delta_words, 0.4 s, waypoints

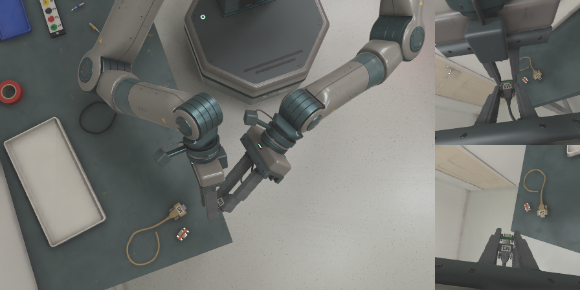R -16 998 13, 7 78 -63, -30 61 73, 30. L 19 997 30, -58 46 -67, -33 63 71, 33. Camera 1161, 0 99 15, 100 0 0

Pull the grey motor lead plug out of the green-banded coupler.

R left 5 near 3 tipnear 1 cw 1 tipleft 1 close 30 L right 13 up 4 away 6 tipaway 1 cw 1 tipright 1 close 33
